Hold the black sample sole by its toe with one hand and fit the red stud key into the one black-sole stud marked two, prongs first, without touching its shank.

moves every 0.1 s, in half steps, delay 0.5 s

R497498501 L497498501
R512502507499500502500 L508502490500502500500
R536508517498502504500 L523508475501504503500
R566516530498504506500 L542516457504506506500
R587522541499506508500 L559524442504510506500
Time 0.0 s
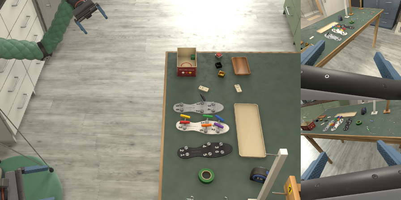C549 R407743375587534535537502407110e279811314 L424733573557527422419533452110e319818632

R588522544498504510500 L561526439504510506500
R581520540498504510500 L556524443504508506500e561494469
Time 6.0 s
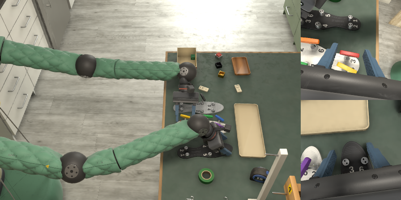C549 R567802444561579505508500400068e411767404 L523791470493567426400500508057e405771545

hold
R495496502501500498496 L497496501501498498496
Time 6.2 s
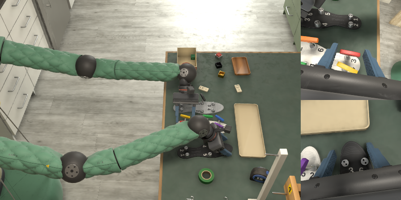C549 R567803444561579505508500400068e411768405 L523793469493567426400500509057e404771545

hold
R496496500500500500500 L495496502500500500500
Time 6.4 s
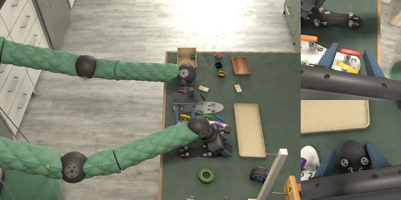C549 R567804443561579505508500400068e411768405 L523794470493567426400500509057e404772545

R497496503499500502496 L495496502500500500496
hold
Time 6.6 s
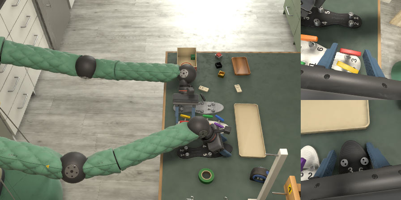C549 R567804443561579505508500400068e411768405 L523794470494567426400500509057e404772545

R497496503500500500496 L497496503500500500496
hold
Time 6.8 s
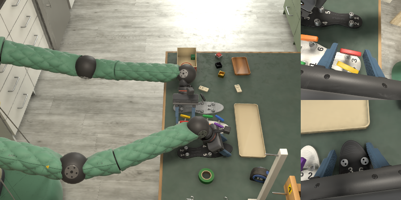C549 R567804443562578505509500400064e411769404 L523794469495567426400500508053e404772545

R496496500501500498496 L497494501498500499496
hold
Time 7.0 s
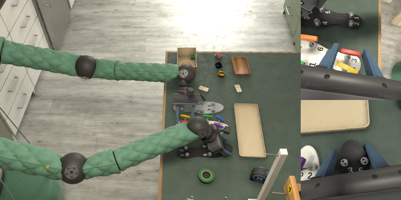C549 R567804443562579505509500400060e411769404 L523794470494567426400500508049e404772545

R496496500500500500500
L495496502500500500506
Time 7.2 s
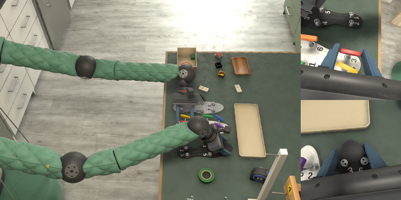C549 R567804444561579505509500400058e411768405 L523794470494567426400500508045e404772546

hold
hold
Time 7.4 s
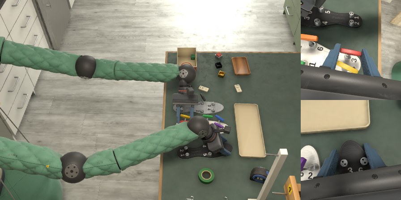C549 R567804444561579505509500400058e411768405 L523794470494567426400500508044e404772545

hold
L497478501
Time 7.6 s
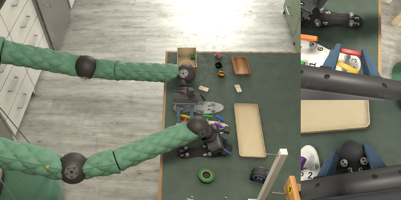C549 R567804444562579505509500400058e411769404 L523794470494567426400500508044e404772545

L497462497
L497460477500492500500
L496470453500482500500
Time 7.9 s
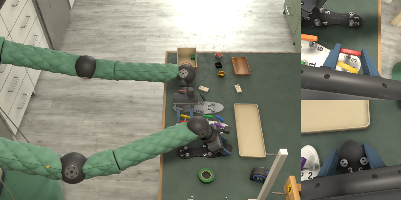C549 R567804444562579505509500400058e411769404 L523794470494567426400500508044e404773546

L497486436500476500500e499502471
L498496432500474500500
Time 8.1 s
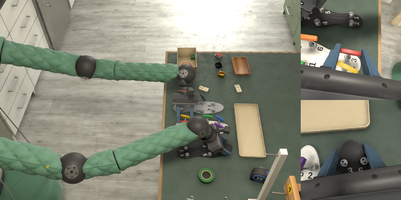C549 R567804444562579505509500400058e411769404 L523793470494567426400500508044e404773546

L499500436500474500500
L499502436498474499500
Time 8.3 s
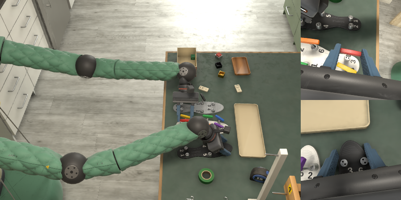C549 R567804443562579505509500400058e411769404 L523788467496567426400500506044e404771545

L498500447498480499500
L496502459500484500500
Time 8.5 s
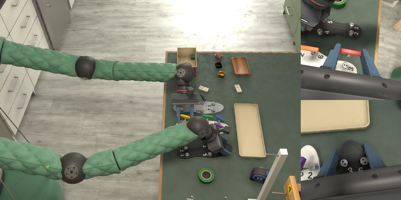C549 R567804443562579505509500400058e411769404 L523787462501567426400500499044e404772544

L496502472500488500500
L496506483498492499500
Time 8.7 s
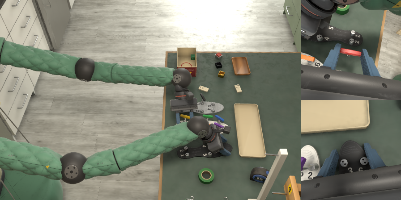C549 R567804443562579505509500400058e411769404 L523787455508567427401500489044e403774543

L497508492
L498508499
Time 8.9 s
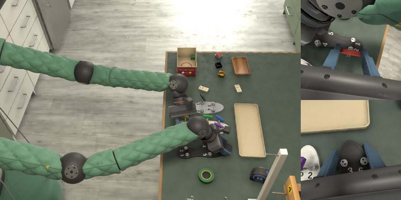C549 R567804443562579505509500400058e411769405 L523788448514567427402500481044e402777541

L497504501500500500500
hold
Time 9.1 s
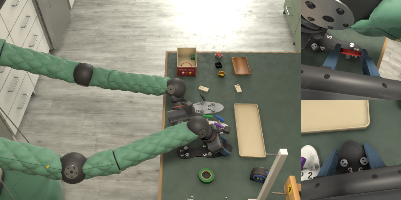C549 R567804443562579505509500400058e411769405 L523789443519567428403500474044e401779538

hold
L497496503
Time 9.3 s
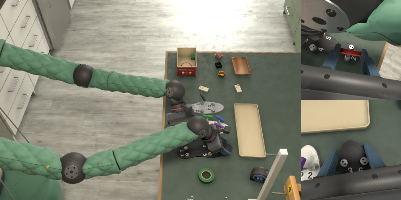C549 R567804443562579505509500400058e411769405 L523790442520567428404500473044e401780538

hold
hold
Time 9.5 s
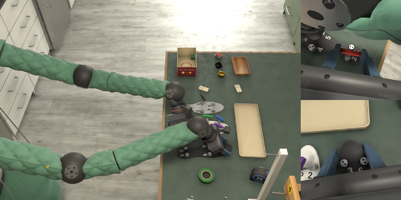C549 R567804443562579505509500400058e411769405 L523791442520567428404500473044e401781537

hold
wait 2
L497494503
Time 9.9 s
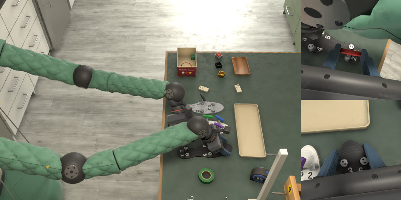C549 R567804443562579505509500400058e411769405 L523791442520567428404500473044e401781537

L496492505
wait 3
L498496499
L498498499500498500500
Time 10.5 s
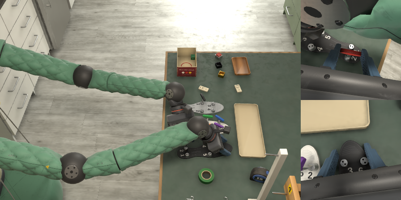C549 R567804443562579505509500400058e411769405 L523791442520567428404500473044e401781537

L498498499
L497496501
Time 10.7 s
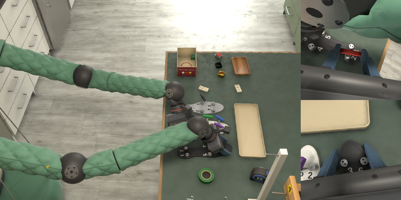C549 R567804443562579505509500400058e411769405 L523791442520567428404500473044e401781538

hold
hold
hold
